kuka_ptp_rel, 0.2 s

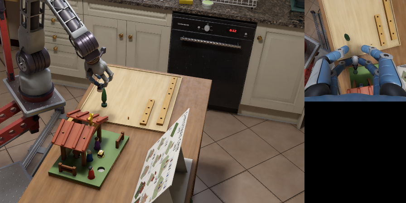R joints 78 6 116 25 68 -32, 471 -366 212, 36 19 -91, 53 -85 3, 29, tips 18 -22 147, 18 22 147, -18 14 145, -18 -15 145. Torso joints 383. Base. Camera -267 -1791 1253, 47 66 -58, 83 -55 5

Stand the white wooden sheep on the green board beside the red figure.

PTP_REL {A1 1.76, A2 3.95, A3 -10.78, A4 -5.23, A5 8.11, A6 -8.61}
GRIP(28.6)
